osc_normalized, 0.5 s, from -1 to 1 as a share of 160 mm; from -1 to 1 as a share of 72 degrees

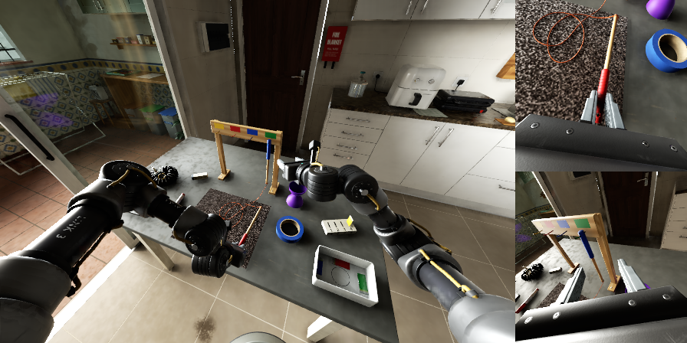R 636 -120 283, 91 23 -35, 23 -97 -4, 60. L 443 66 31, 56 -26 -79, -41 -91 0, 14. Base. Camera 135 0 662, 76 -1 -65, -1 -100 0

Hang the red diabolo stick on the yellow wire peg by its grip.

[0.000, 0.000, 0.000, 0.000, 0.000, 0.000, -0.10, 0.296, 0.144, 0.508, -0.219, 0.114, 0.314, 0.99, 0.000, 0.000, 0.000]
